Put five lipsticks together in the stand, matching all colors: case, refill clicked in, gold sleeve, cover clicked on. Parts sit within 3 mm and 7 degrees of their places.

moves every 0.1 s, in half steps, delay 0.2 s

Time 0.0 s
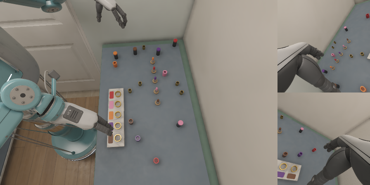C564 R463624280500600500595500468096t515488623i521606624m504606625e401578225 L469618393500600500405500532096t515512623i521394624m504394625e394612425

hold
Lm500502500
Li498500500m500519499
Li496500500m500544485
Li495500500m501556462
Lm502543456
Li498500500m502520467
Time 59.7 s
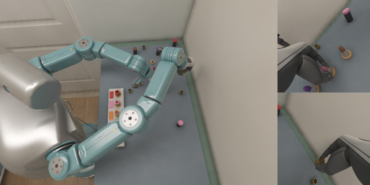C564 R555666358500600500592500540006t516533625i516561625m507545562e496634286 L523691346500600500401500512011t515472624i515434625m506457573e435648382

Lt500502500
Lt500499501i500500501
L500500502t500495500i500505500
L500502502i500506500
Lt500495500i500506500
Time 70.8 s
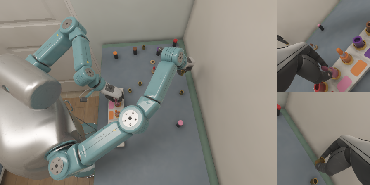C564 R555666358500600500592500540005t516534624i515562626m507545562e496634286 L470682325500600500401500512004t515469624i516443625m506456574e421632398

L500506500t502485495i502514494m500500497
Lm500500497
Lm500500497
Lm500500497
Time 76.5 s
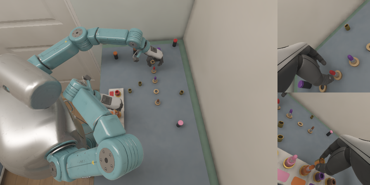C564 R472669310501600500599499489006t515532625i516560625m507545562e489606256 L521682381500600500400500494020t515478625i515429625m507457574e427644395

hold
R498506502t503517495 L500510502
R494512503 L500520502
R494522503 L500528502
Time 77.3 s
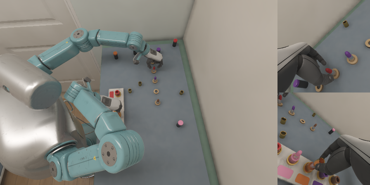C564 R470675310500600500599500489006t516532625i516560625m507545562e490608260 L521689381500600500400500494017t515475625i515430625m507457574e427648396

R500512500 L500512500t500495499i500504499m500500499
R500510500 Lt499502501i499500501m500500501
R500508500 L500502500t500497499i500504499
R500506500 Lt500502501i500499501
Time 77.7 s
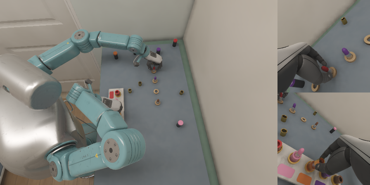C564 R470677310500600500599500489006t516532625i516560625m507545562e491609261 L521691381500600500400500494010t515471624i516434625m506457573e426649396

Li500499500
hold
Lt500501500
Lt500496500i500503500
R500506500 L500502500t500494500i500505500
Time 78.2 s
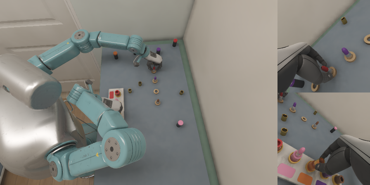C564 R470678310500600500599500489006t516532625i516561625m507545562e491609262 L521691381500600500400500494012t515473625i515433625m506457574e426650396

R500512500e498498504 L500502498
R500514500 Lt500495500i500505500
R500512500t501513496i501489496 Lt500495500i500505500
R500510500t500504499i500496499 Lt500495500i501505500
R500506500t500499500i500501500 Lt500496499i500504499
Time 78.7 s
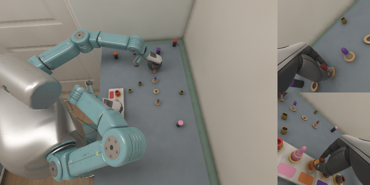C564 R470680310500600500599500489006t516532625i516561625m507545562e491609262 L521692381500600500400500494004t515467625i515438625m506457574e426649396

Rt500498500 L500494500t501490496i502509496m500500498
R500496500t500498500i500501500 L500484500t501485494i502514494m500500497
R500476500t500498500i500502500 L500474500t502484494i503515494
R502454500t500494500i500506500m500500502 L500472500m500500497
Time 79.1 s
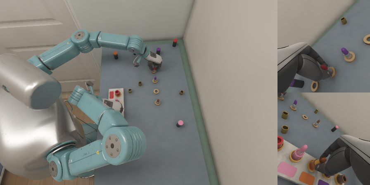C564 R470682310500600500599500489009t516530625i516563626m507545562e491610263 L521691381500600500400500494002t515465625i516440625m506456573e427649396

R513452505t500490500i500510500 L500482500m500500497
R527462509500498500500t500492500m500499508 L498492500t501485495m500500497
R555476520500494500500m500498508 L486482504m500500497
R580488531500492500500m500499508e521526473 L469462508500502500500
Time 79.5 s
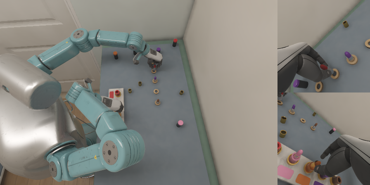C564 R471674311500600500599500489017t516525625i516568626m507545564e490608259 L521686381500600500400500494001t516464624i517441625m506456570e427647396

R595498536500490500500e523530475 L440456507500506500500m500500497e451470550
R601502537500488498500t499500500m499501503e524534479 L413460500500508500500
R603506539500488498500e523534487 L401468481498508502500m500500497
R603508539500488498500e520532496 L403476462498510502500
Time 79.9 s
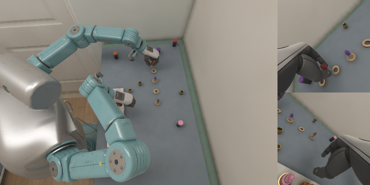C564 R487671316499600500600501494023t516520625i516573626m507543573e494613254 L515680382500600500400500496001t515465624i517441625m507456567e421643402

R603510539502488498500e518530498 L409482446500510502500
R603512539502488500500e517530504 L416488433500508502500t502485495m500499498
R603516539502488500500e513526511 L425490422498508502500
R601516541502488498500 L430494415498508502500
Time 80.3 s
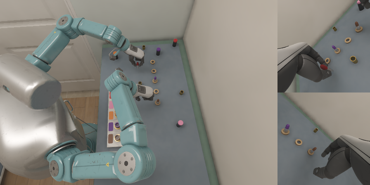C564 R508672324500600499600500503024t515520625i516573626m506544574e499619252 L494674375501600501400501503001t515465624i517441625m507456564e408639412

R601518541502488498500 L436498411498506502500
R601520539502488498500 L441500408500506502500
R601524539502488498500 L450504413e522478477
R597528540502488498500 L457508422498504500500e522482477
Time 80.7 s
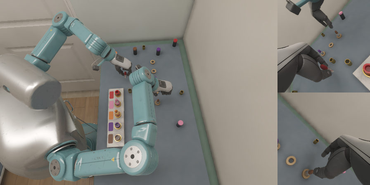C564 R530675332499600499599501511023t515520625i516573626m506544574e501625256 L479673358500600500400500508001t516465624i517441625m507455563e405636413

R591534538502488498500 L472516445498504500500e518490482
R582538535502490498500 L485522470
R557542526502494498500 L494518487
R528542515500496498500
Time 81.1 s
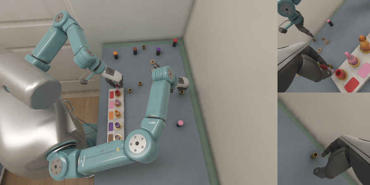C564 R551681340499600500598501520023t515521625i516573626m506544574e503633265 L470675342501600500401501511001t516465624i517441625m507455563e409632409

R509524507
R502508504
hold
L500500500
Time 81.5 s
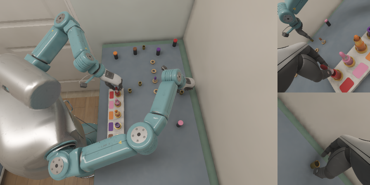C564 R559688343500600499597500523023t515521625i516573626m506544574e503638271 L469677340500600500401500511001t516465624i517441625m507455563e410633408

hold
R498506500 L496500502498500498500
R498514500t500504500i499497500
R500522500t501505499i500497499 L496504502498500498500
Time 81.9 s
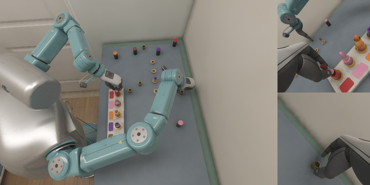C564 R559689343500600500597500523023t515521625i516573626m506544574e503639271 L469677340500600500401500511001t516465624i517441625m507455563e410633409

R500522500t501510498i501492499m500500498 L498510500
R500518500t500502500i500498500m501500500 L500512500
R500512500t500506499i500494499m500500499 L500510500
Rt499497500i499501500m500500501 L500510500
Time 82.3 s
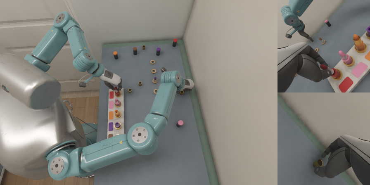C564 R559693343500600500597500523017t516526624i516570625m506544574e504640271 L469678341501600498401501511001t516465624i517441625m507455563e409634409

R500502500m500500501 L500510500
hold
Rt500498501
hold
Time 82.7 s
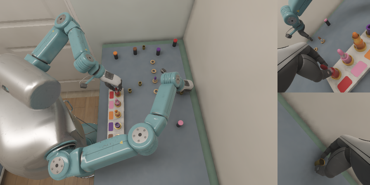C564 R559694343500600500597500523015t515527624i515568625m506544574e504641271 L469680341501600498401501511001t516465624i517441625m507455563e410635410

Lt503484494
Lt503482493i502517494
L500504500t504477490i503521491
L500508500t503477490i503522490
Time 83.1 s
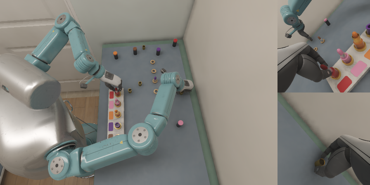C564 R559694343500600500597500523017t515525625i515569625m506544574e504641271 L469680341501600498401501511001t516464624i516440625m507455563e410635410

L500512500i504523490
L498512500t501478491i502524490
L498510500t504482493i496521491
L498512502t508480492i500522490
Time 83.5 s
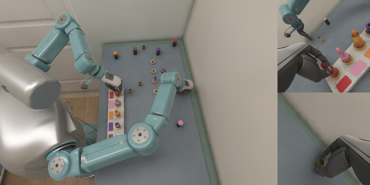C564 R559694343500600500597500523017t515525625i515569625m506544574e504641271 L469682341501600498401502511000t514462623i522441625m507455563e410636410

R500502500 Lt508478491i503523490
Li502524490
Li503522491
hold
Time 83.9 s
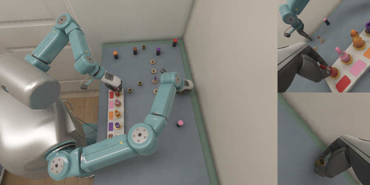C564 R559694343500600500597500523017t515525625i515569625m506544574e504641271 L468682340502600498401502511001t516463624i516441625m507455563e410637410

L500512502t503473488i505527488
L500514500t504465482i508534481
L498516500t504464481i508536480
L498520502t504464480
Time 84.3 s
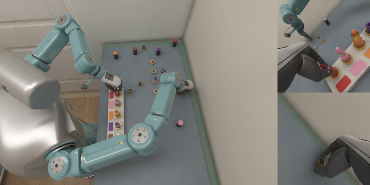C564 R559694343500600500597500523017t515525625i515569625m506544574e504641271 L469682341502600498401502511000t519463624i516441625m507455563e410637410

L498524502t503464480
L498526502t502464480i508536479
L498528502
hold
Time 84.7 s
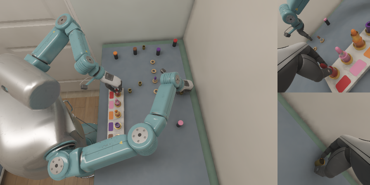C564 R558694343500600500597500523017t515525625i515569625m506544574e504641271 L469683341503600498401503511000t519462623i516441625m507455563e410637410

hold
R504504502t500507500i500497501 L500512500t500470485i506531484
R506504499 L500500500t499479491i504522491
Ri500496500 L502498500t500492498i501508498
Rt500506500i500493500 L500498500t500500499i500499500
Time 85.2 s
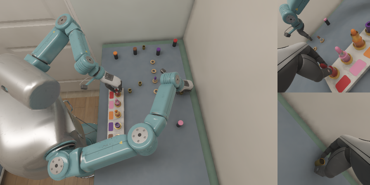C564 R559694343500600500597500523016t515526625i515569625m506544574e504641271 L468683341503600498401503511000t519462623i516441625m507455563e410637410

Rt500505500i500493500 L500498500t500501500
Rt500505500 L500494500t500501499i500499499
Rt501506498i501494498 L500474500t500501500i500499500
R498498500t501512496i502489496m500500497 L500452502t500506500i500495500m500500502
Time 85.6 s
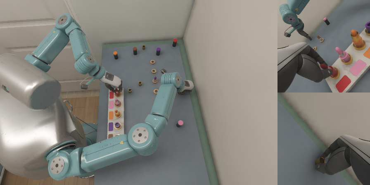C564 R559695343500600500597500523007t515532625i515564626m506544574e504641271 L469682341501600498401502511003t519465624i516438625m507455563e410637410

R490480499t502517494i503484494 L503446508t498513500i500489500
R476458499t501516494m500500497 L508454519500498500500t497511500i500491500m500501507e486478502
R448446500t501517494i503483494m500500497 L519472546500494500500i500496500m500500506e479490510
R423446498m500500497 L532486575500492500500t498503500i500499500m500500506e474506519
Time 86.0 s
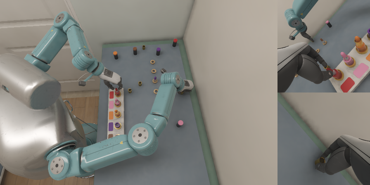C564 R558693343500600500597500523005t516534625i516562626m506544572e504640270 L469674341501600498401502511011t519470624i516434625m507455564e409633409

R409450496i502483494m500500497 L540496592500490500500t499502501i500499500m500500505e473520525
R403458495 L541502600502488500500t499502501m500501504e472518523
R401464495500500502500m500500497 L544508604502488500500
R399468497 L544508604500488500500
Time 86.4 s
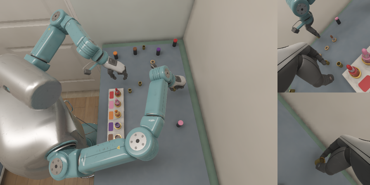C564 R544682343501600500597499523005t515534624i516562626m507544569e503632265 L475670355501600498400501506021t516478624i516429625m507456571e403634413

R397472497 L544510602500488500500
R395474496m500500497 L544512602502488500500m500500501
R395474496e479460506 L544514602502488500500
R395476498e477462513 L544516602502488500500
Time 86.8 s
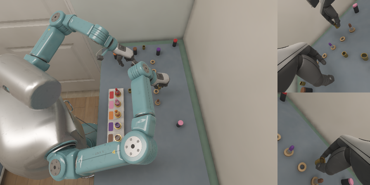C564 R522675342501600500597499523005t515534624i515562626m507544566e501625262 L484671377501600499400501497022t516479625i516428625m507457574e400638417

R393480498e478468519 L544518602502488500500
R395482496e476470523 L544522602502488500500
R395484496e473470529 L543524600502488500500
R395486498e469468532 L543526596502488500500
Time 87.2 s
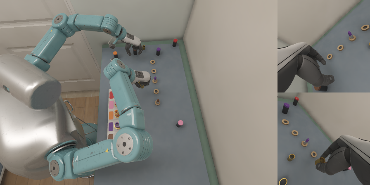C564 R500669341501600500597499523005t515534624i515562626m507544564e496617264 L494675399500600499401500488022t515479625i516428625m507457574e401642417

R401492497 L540534590500490500500
R415498497 L535540581502490500500
R441510498 L524544556
R466520500 L515540528502496498500
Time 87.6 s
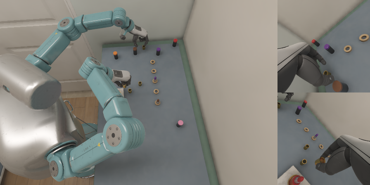C564 R478666340501600500597499523005t515534624i515562626m507544564e490611271 L502680420500600499402499480022t515479625i516428625m507457574e408646414

R486514500 L507524509
R496506500 L502508502
hold
R500500500
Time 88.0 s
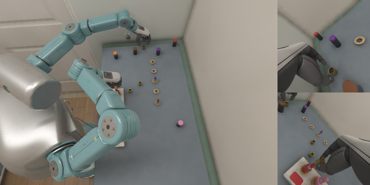C564 R469669340500600500597500523005t515534624i515562626m507544563e487610276 L506688428500600500403500477022t515479625i516428625m507457574e412650411

R500500500 L502502500
R498506500 L504508498
R496514500 L503516494t500496500i500502500
R496522500 L503522494i500501500
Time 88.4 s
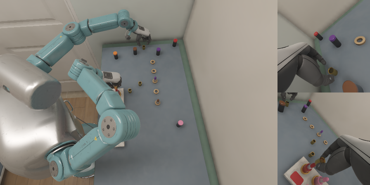C564 R469670340500600500597500523005t515534624i515562626m507544563e487610276 L506689428500600500403500477022t515479625i516428625m507457574e412650411

R498526500 L502522498t500492498i500506499m500500498
R498524500 L500520500t500499500i499500500m499500500e498502502
R500522500 L498514500t500494499i500505499m500500499
R500516500 Lt500502501i500500501m500500501
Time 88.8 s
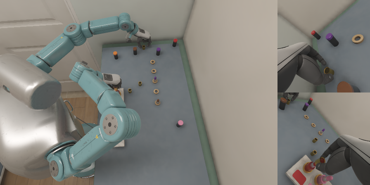C564 R468674340500600500597500523005t515534624i515562626m507544564e487611277 L507693427500600500403500477015t516474624i516431625m507457573e412652411

R500510500 L500502500t500498500i501503500
R500510500 Lt500503501i500499501
R500510500
hold
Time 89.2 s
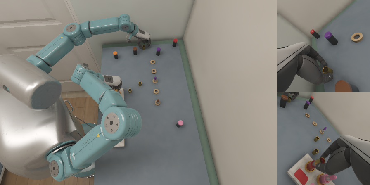C564 R468677340500600500597500523005t515534624i515562626m507544563e488613279 L507694427500600500403500477013t516473624i516432625m507457574e412652412

Lt500501500
hold
hold
R500506500 L500502502t500494500i500506500
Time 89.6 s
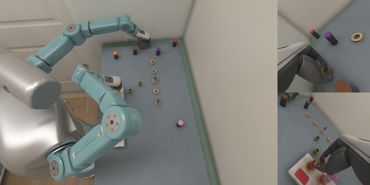C564 R468678340500600500597500523005t515534624i515562626m507544563e488613279 L507694427500600500403500477016t515475625i516431626m507457574e412652412

R500512500 L498502502
R500516500 Lt500494500i500506500
R500514500t501513496i502487496m500501499 Lt499494500i500507500
R500508500t500504499i501496499m500501500 Lt499495500i500507500
R500504500t500499500i500501500m500499500 Lt500496499i500505499
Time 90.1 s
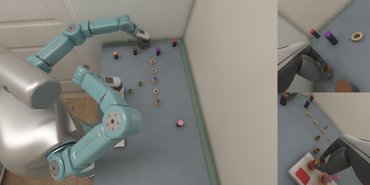C564 R468680340500600500597500523005t515534624i515562626m507544564e489614280 L506694427500600500403500477008t516470625i516436626m507457574e411652412

Rt500499500i500501500m500499501 L500502500t502490496i502509496m500500498
R500498500t500498500i500501500 L498498500t502484494i502514494m500500497
R500476500t500498500i500502500 L494476503t502483494i503515494
R502454500t500494500i500505500m500500501e492476481 L484450502500502500500i502516495m500500497
